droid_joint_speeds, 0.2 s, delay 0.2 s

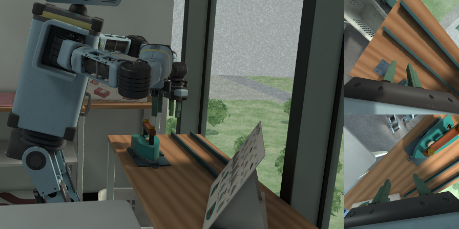R joints 87 53 -72 130 87 -100 95, 343 -212 1036, 0 1 -100, 33 94 1, 60. L joints 98 41 -102 99 85 -77 -84, 471 208 934, 0 0 -100, 60 -80 0, 28. Torso joints 498. Base. Camera 160 -1873 1394, 14 97 -21, 99 -13 6

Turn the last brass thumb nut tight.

[0.00, 0.02, 0.00, 0.00, 0.00, 0.01, -0.01, 0.46, 0.00, 0.00, 0.00, 0.00, 0.00, 0.00, 0.00, 0.74, 0.000, 0.000, 0.000, 0.00]
